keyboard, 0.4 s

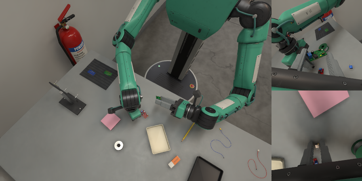R -19 749 246, 1 100 1, -49 -1 87, 17. L 118 630 276, -84 23 49, 50 65 56, 49. Camera 768, 0 89 46, 100 0 0

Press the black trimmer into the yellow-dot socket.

R> f6 L> x10
